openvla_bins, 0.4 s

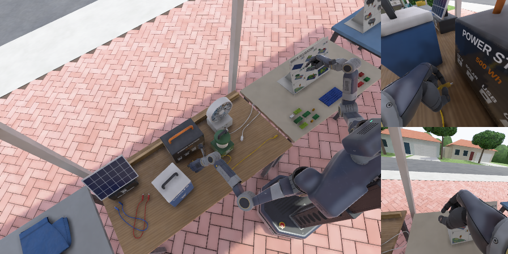R 748 -380 1323, -47 29 83, -13 -96 26, 0, tips 15 35 125, 16 58 125, 6 43 74, -10 40 66, -22 39 60. L 21 251 1457, -9 8 99, 84 -52 11, 1, tips 17 -35 106, 19 -56 108, 6 -45 62, -10 -43 55, -22 -42 51. Base. Camera 1426, -13 -48 -87

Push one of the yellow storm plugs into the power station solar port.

128 128 128 128 128 128 2 128 128 128 128 128 128 128 128 128 128 128 128 128 128 128 113 111 144 126 119 113 0 128 128 128 128 128 128 128 128 128 128 128 128 128 128 128 128 128 128
